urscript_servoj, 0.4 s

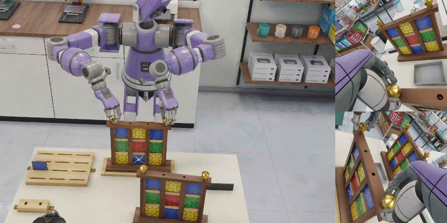R joints 114 45 -90 93 92 -57 3, 557 -119 294, 0 -1 -100, 71 71 -1, 28, tips 15 26 124, 24 69 125, 6 68 125, -10 43 56. L joints 127 29 -107 98 69 -86 101, 558 114 294, 0 0 -100, -86 -52 -1, 28, tips 14 -26 124, 24 -68 125, 6 -68 125, -10 -43 55. Torso joints 491. Base. Camera 2001 85 1367, -81 2 -58, -1 100 5
servoj([1.9896, 0.7929, -1.5759, 1.6207, 1.6134, -0.9994, 0.0519]) # right
rq_move(181) # right
set_thumb([0.015, 0.026, 0.124]) # right
set_index([0.024, 0.069, 0.125]) # right
set_middle([0.006, 0.068, 0.125]) # right
set_ring([-0.010, 0.043, 0.056]) # right
servoj([2.2169, 0.5026, -1.8697, 1.7041, 1.1975, -1.5064, 1.7562]) # left
rq_move(181) # left
set_thumb([0.014, -0.026, 0.124]) # left
set_index([0.024, -0.068, 0.125]) # left
set_middle([0.006, -0.068, 0.125]) # left
set_ring([-0.010, -0.043, 0.055]) # left
set_torso([0.491])
set_base([0.000, 0.000, 0.0000])

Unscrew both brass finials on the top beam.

servoj([2.0387, 0.7076, -1.6330, 1.7883, 1.1209, -1.2941, 1.1467]) # right
rq_move(174) # right
set_thumb([0.015, 0.024, 0.124]) # right
set_middle([0.006, 0.069, 0.125]) # right
set_ring([-0.010, 0.041, 0.064]) # right
servoj([2.1641, 0.7330, -1.8053, 1.7765, 1.2590, -1.0566, 0.9320]) # left
rq_move(176) # left
set_thumb([0.014, -0.025, 0.124]) # left
set_index([0.024, -0.069, 0.125]) # left
set_middle([0.006, -0.070, 0.125]) # left
set_ring([-0.010, -0.040, 0.062]) # left
set_torso([0.492])
set_base([0.000, 0.000, 0.0001])
